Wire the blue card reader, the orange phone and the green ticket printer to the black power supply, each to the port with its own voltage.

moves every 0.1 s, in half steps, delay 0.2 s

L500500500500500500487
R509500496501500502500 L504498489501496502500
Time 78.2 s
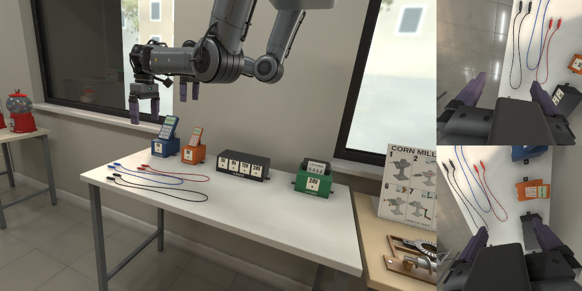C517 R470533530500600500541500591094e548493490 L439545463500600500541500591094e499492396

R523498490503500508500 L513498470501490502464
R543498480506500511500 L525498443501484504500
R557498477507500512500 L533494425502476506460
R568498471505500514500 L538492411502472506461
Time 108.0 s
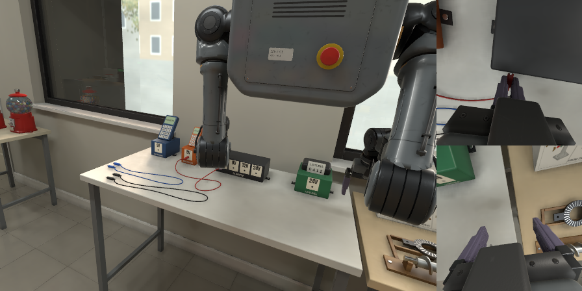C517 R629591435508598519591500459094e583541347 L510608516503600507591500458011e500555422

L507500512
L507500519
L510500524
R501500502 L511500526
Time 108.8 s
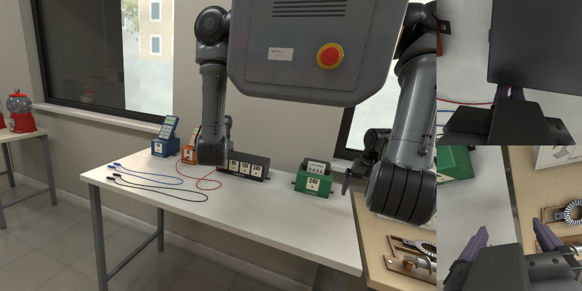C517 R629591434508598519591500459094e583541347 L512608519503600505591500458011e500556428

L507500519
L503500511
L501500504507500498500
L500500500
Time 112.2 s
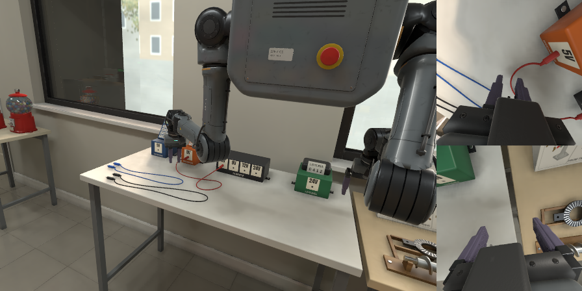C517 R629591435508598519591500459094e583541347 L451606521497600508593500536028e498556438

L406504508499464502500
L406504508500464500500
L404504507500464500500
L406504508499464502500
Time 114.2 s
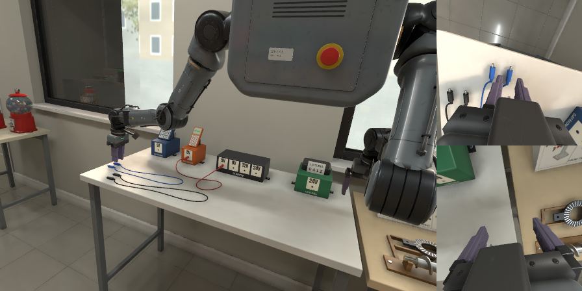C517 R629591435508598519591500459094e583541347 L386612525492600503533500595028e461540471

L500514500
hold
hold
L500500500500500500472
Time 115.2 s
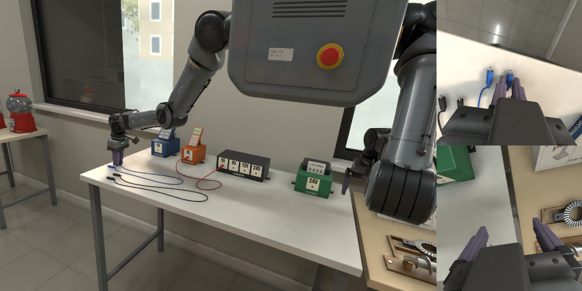C517 R629591435508598519591500459094e583541347 L386616525492600503533500595011e460539471

hold
L502486501500512500500
L505472504500524500500
L510470509500530500500
L516476515500534500500
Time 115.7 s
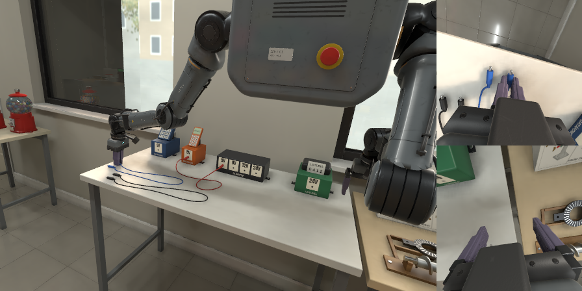C517 R629591435508598519591500459094e583541347 L386614526492600504538500592011e461540470

L522482519500538500500
L525488522500538500500
L527494523500538500500
L528496525500538500500
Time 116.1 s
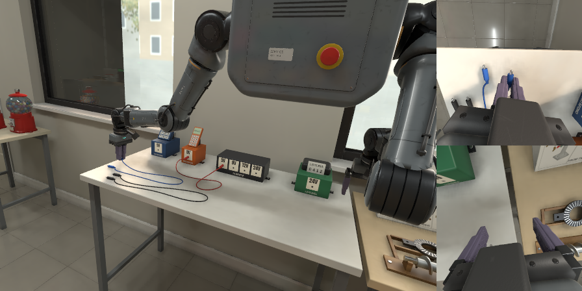C517 R629591435508598519591500459094e583541347 L390609529493600506562500579011e463542469

L528498525500536500500
L530498526500536500500
L530500526501538498500
L530500526501538498500
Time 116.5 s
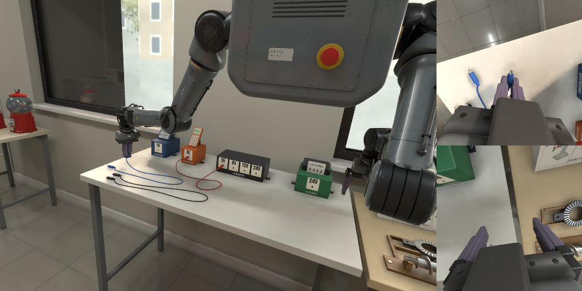C517 R629591435508598519591500459094e583541347 L396608535494600507582500558011e465543469

L530500526500538500500
L530500526500536500500
L531500524500536500500
L528498525500538500500
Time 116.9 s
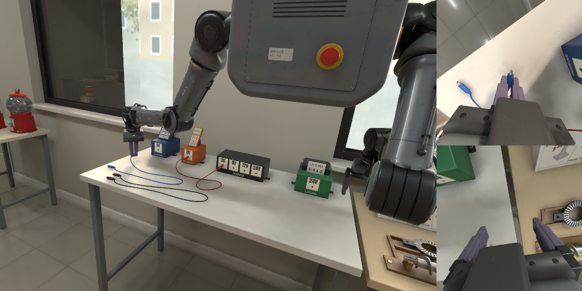C517 R629591435508598519591500459094e583541347 L403608540497600508595500531011e467542471

L530498526500538500500
L530498526500536500500
L531500524501536498500
L530500526501538498500
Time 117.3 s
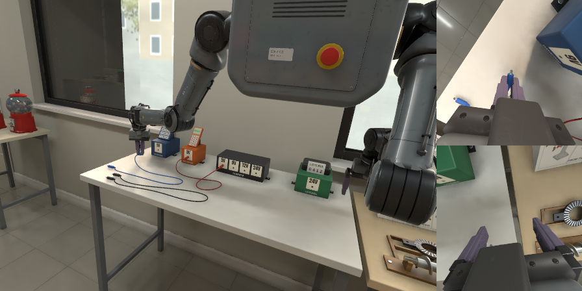C517 R629591435508598519591500459094e583541347 L410608546499600509600500503011e467542473

L530498526500538500500
L530498526500536500500
L529500523500532500500
L522500519502524501500
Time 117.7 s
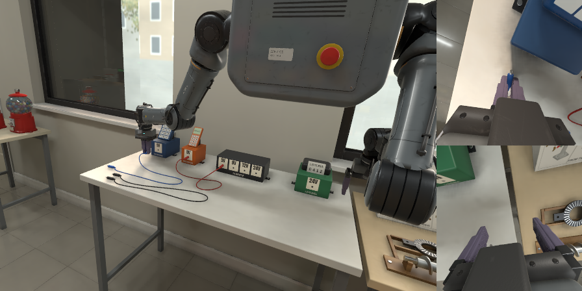C517 R629591435508598519591500459094e583541347 L416607552502600509597500474011e467540476

L514498510500514500500
L507500504500508500500
L503500503
hold
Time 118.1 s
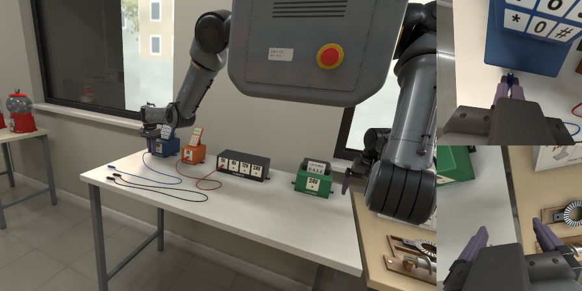C517 R629591435508598519591500459094e583541347 L421607555503600508591500459011e468539477

hold
hold
L507502504
L514502508
L514500510
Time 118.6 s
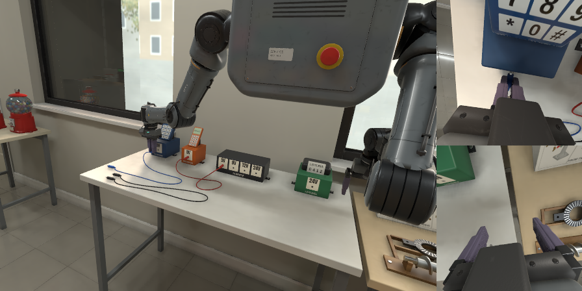C517 R629591435508598519591500459094e583541347 L421608556503600508591500459011e468539477

L509500513
L508500517
L510500522
L513500527
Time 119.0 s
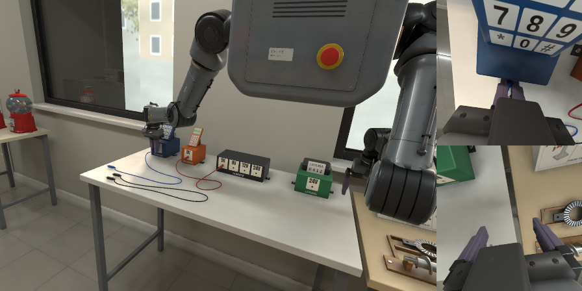C517 R629591435508598519591500459094e583541347 L424608558503600508591500459011e468539479

L514500531
hold
hold
L510502524
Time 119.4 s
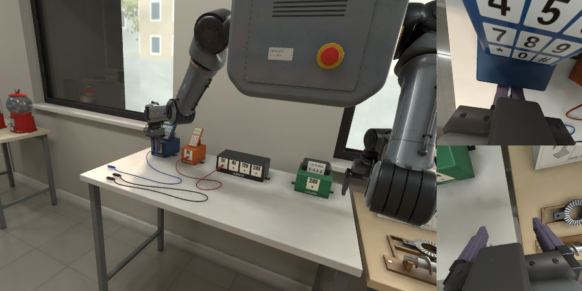C517 R629591434508598519591500459094e583541347 L424608559503600506591500459011e467537481

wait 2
L508502517
L503502509
L501502504
L500502500
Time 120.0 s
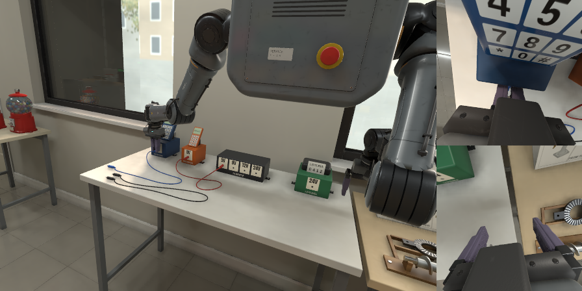C517 R629591434508598519591500459094e583541347 L424608559503600506591500459011e468538480

L500502500
L500500500
hold
hold
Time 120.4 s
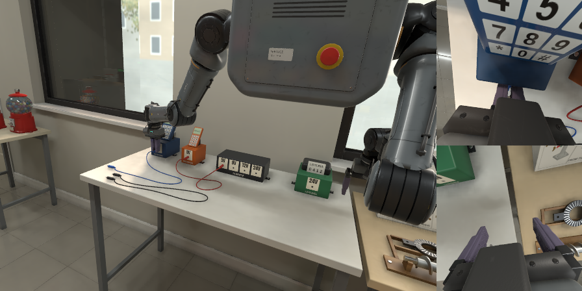C517 R629591435508598519591500459094e583541347 L424608559503600508591500459011e468538479

hold
hold
L499500498
L497500497
hold
hold
L497500497498500499517
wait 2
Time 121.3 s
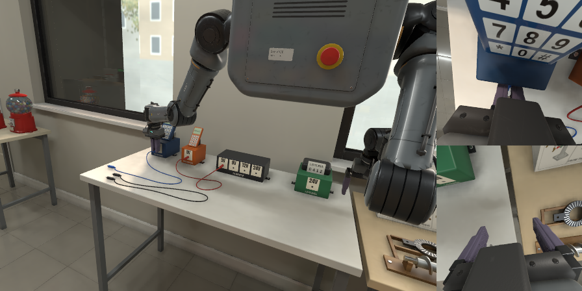C517 R629591435508598519591500459094e583541347 L424608559504600509591500459011e468538480

hold
hold
hold
hold
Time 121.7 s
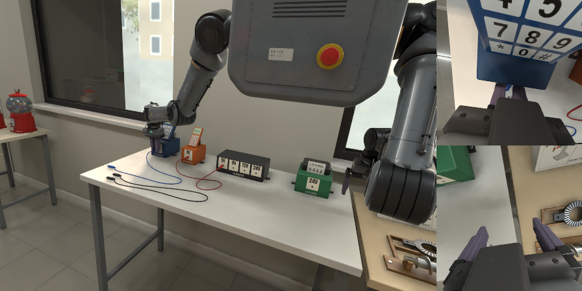C517 R629591435508598519591500459094e583541347 L424608559504600508591500459028e468538479

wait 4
L502500501
hold
hold
hold
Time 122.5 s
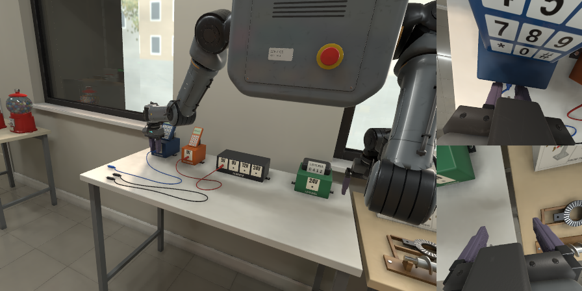C517 R629591435508598519591500459094e583541347 L424608559504600508591500459028e468538479

L496484493
L491472483500496500500
L481478473500484500500
L474490469500472500500
L470498468500466500500
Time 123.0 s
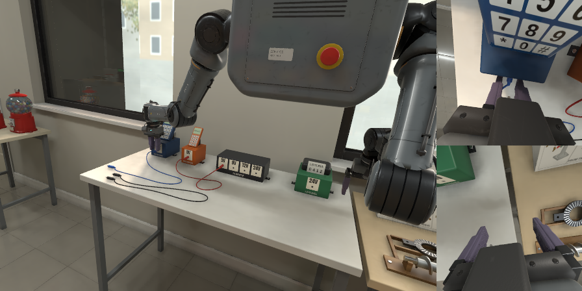C517 R629591435508598519591500459094e583541347 L423604556504600508592500461028e469540477

L468504468500464500500
L467506469500462500500
L467506469500462500500
L467504469500462500500
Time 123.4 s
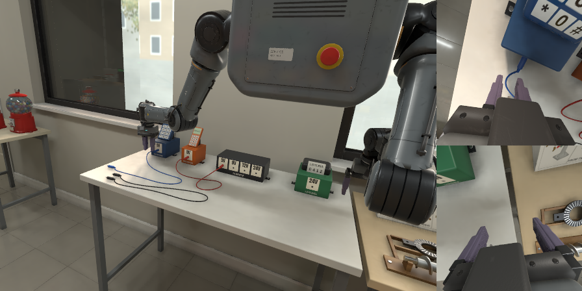C517 R629591435508598519591500459094e583541347 L416604549501600509599500487028e470542473

L469504470500464500500
L470506468499464502500
L470506468499462502500
L467504469500462500500
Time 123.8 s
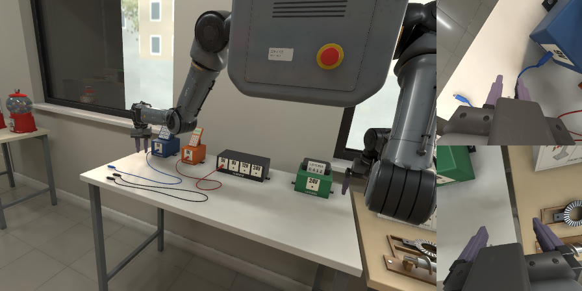C517 R629591435508598519591500459094e583541347 L409605542499600509599500515028e469544470

L467504469500464500500
L467504469500464500500
L470506468498462499500
L470506468498462499500
